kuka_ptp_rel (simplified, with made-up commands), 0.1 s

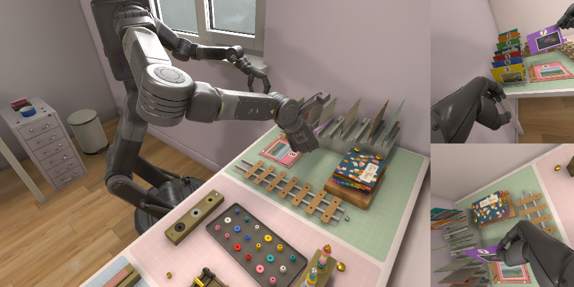R joints -1 81 -21 97 74 -32 126, 462 -476 170, 66 61 -45, 13 -68 -72, 0, tips 15 39 124, 17 51 125, 6 45 63, -10 42 56, -22 41 51. L joints 41 21 -58 86 52 -44 16, 491 -41 116, -6 -37 -93, -80 58 -18, 31, tips 15 -24 124, 21 -70 125, 4 -69 125, -12 -70 122, -28 -72 109. Torso joints 394. Base. Camera 1 -998 644, 21 77 -60, 95 -31 -7

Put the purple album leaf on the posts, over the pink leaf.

R: PTP_REL {A1 0.79, A2 -1.19, A3 0.09, A4 -1.08, A5 5.35, A6 -4.16, A7 -1.22}
